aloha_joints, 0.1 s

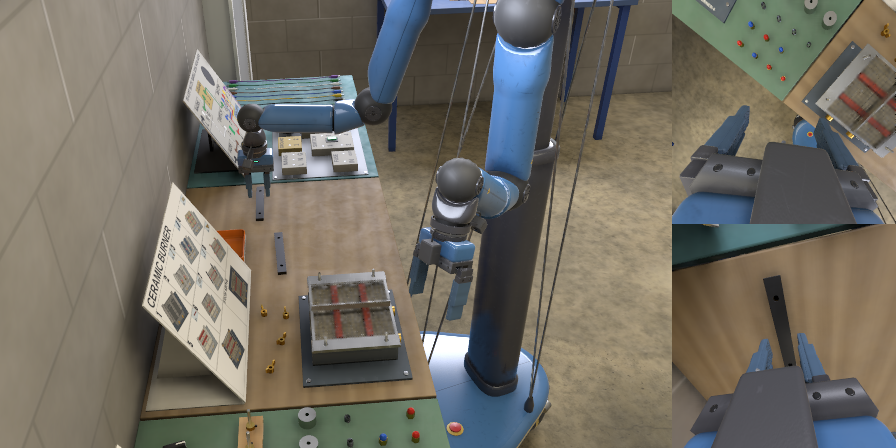R joints 23 10 81 0 -91 84, 466 -375 863, 0 1 -100, -96 28 0, 38. L joints 38 -7 134 0 -109 -27, 344 419 1050, 24 18 -96, 20 -97 -13, 94. Torso joints 804. Base. Camera 826 1230 1841, -29 -78 -56, -93 36 -2
[0.660, -0.128, 2.338, 0.006, -1.911, -0.474, 1.00, 0.396, 0.175, 1.415, 0.006, -1.590, 1.459, 0.41, 0.804, 0.000, 0.000, 0.000]

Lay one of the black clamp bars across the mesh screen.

[0.660, -0.127, 2.338, 0.007, -1.911, -0.475, 1.00, 0.390, 0.177, 1.390, 0.002, -1.570, 1.464, 0.41, 0.804, 0.000, 0.000, 0.000]
